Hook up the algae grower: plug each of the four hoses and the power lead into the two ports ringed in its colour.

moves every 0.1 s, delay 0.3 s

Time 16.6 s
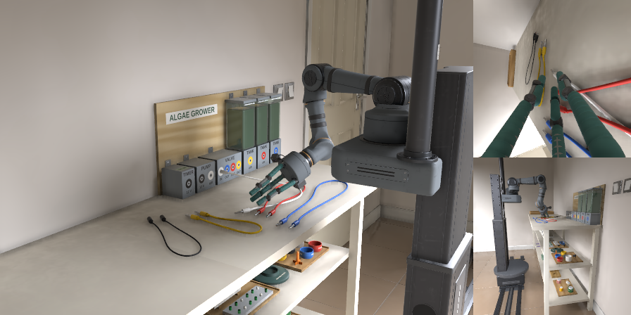C514 R511629628423545455476545586030e565536667

R498508499
hold
hold
R500503501500501500494
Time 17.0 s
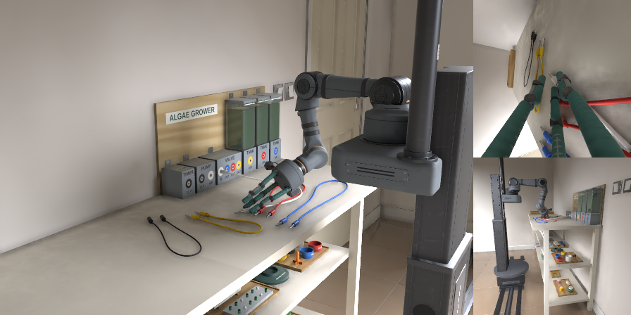C514 R508633627422544455475545586029e561542665

R501503502500500500490
R501503502501500499473
hold
hold
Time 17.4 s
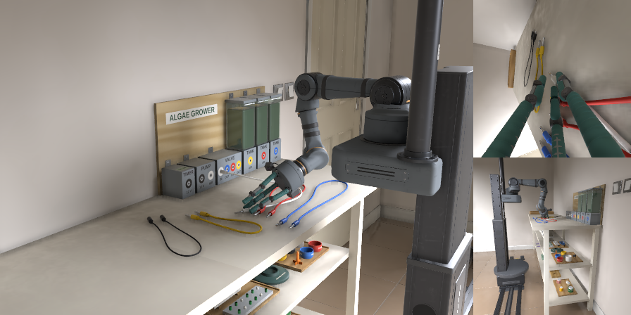C514 R509634626422544454475545586021e561542665

hold
hold
R500499502
R500493501
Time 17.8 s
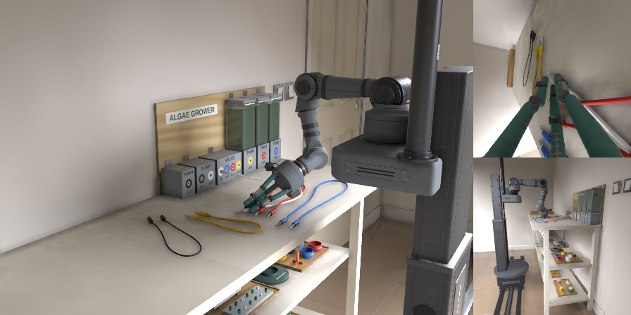C514 R509634627423544455475545586017e561542665

R500486502500501500500e505487497
R498481509500506500500
R495479519499512501500
R491482530499518501500
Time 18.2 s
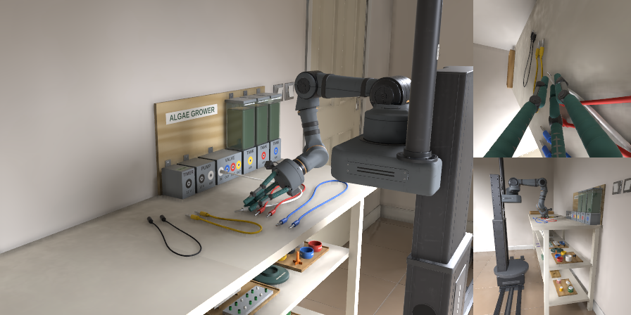C514 R509631627422545456476544586016e562539665

R489488538500522501500
R489493540500524501500
R490496539500525501500
R490498538500524500500
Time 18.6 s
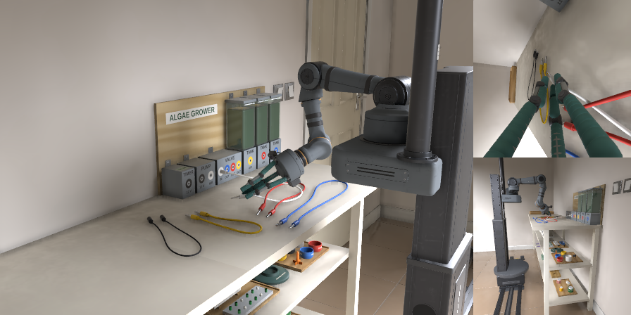C514 R505624639414544476498545589016e564532663

R490498537500524500500
R490498537500525501500
R490498537501525501500
R489499537501524500500
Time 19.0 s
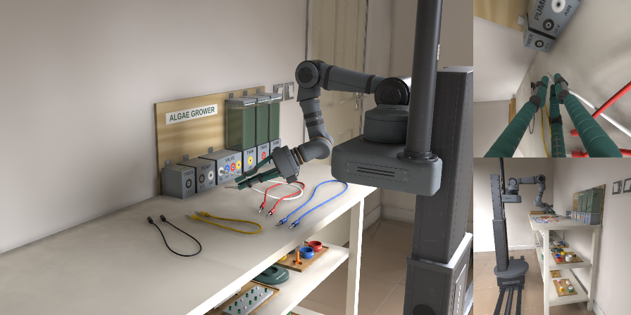C514 R501623656411544507529545584016e559531657

R487500535500522500500
R486502531500518500500
R486502526500515500500
R488503519500511500500
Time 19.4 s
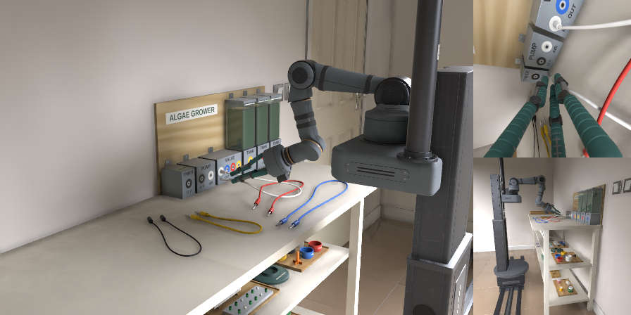C514 R496622672418544537556545570016e551531648

R490503512500507500500
R494503506
R498501502500501500500
R500500500
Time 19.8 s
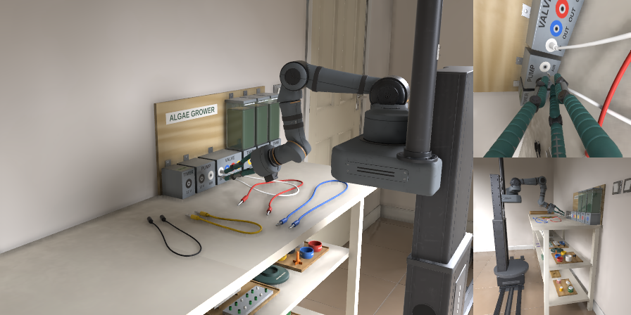C514 R491623681425544550566545560016e546532644

hold
R499500500
R496501501
R493501503500501499500
R491500505
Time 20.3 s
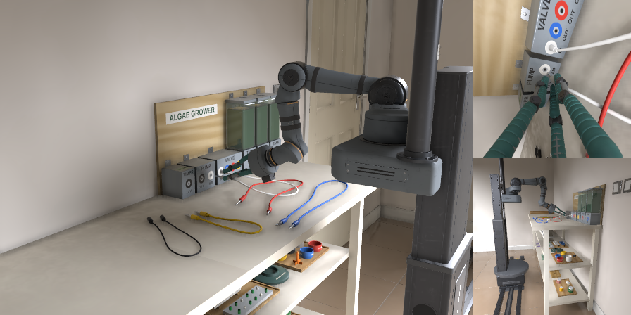C514 R490624681426544551567545559016e545532644

R491500506
R492500506
R492499506
R490499507
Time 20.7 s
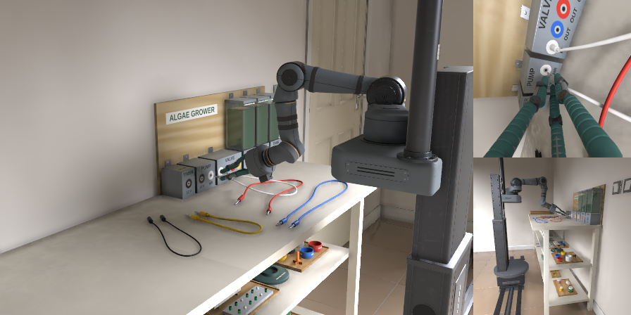C514 R487624683427544552568544558016e543532645

R488499508
R486499508
R484498509
R482497510
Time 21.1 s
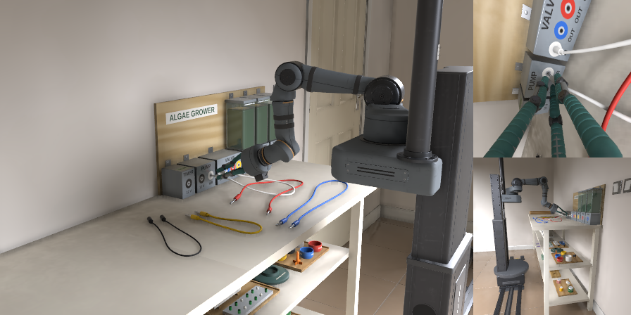C514 R483624686427544552568544558016e542532646

R478497512
R478497513
R482497510502499503500
R481496509
